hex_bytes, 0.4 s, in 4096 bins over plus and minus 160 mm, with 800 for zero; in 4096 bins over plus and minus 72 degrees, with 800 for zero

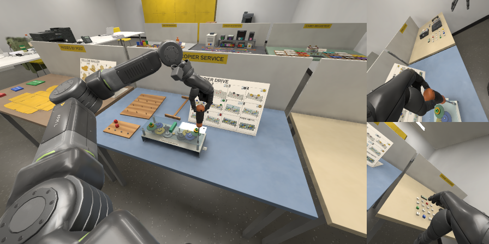R 565 367 -19, 24 91 35, 51 -42 75, 96, tips 15 -12 123, 21 106 124, 4 106 125, -13 107 122, -28 104 102. L 61 296 432, -1 100 0, -100 -1 -5, 12, tips 16 -26 124, 16 -61 125, 7 -45 62, -11 -43 56, -22 -42 51. Base. Head 37 38. Camera 589, -2 64 77, 100 3 0

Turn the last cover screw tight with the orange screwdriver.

8027F97F88008008000008008008008008008008008008008008008008008008007EC8358167FD803350FFF800800800800800800800800800800800800800800800800800800800800
